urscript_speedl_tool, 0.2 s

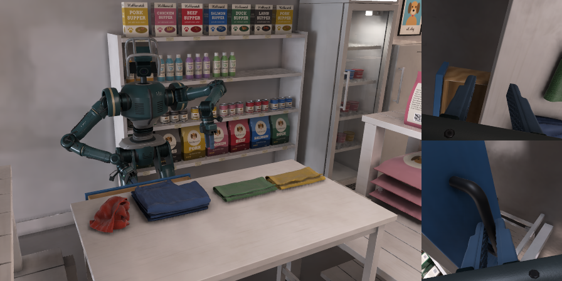R -379 908 1829, 62 65 -43, -32 72 62, 12. L 2 674 1869, 9 98 -15, 45 -18 -88, 42. Base. Camera 1723, 0 33 95, 100 -1 0

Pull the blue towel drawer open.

speedl(in_tool([-0.025, 0.056, -0.053, 0.00, 0.00, 0.00]), a=5) # right
rq_move(255) # right
speedl(in_tool([0.000, 0.000, 0.000, 0.00, 0.00, 0.00]), a=5) # left
rq_move(157) # left
set_base([0.000, 0.000, 0.00])
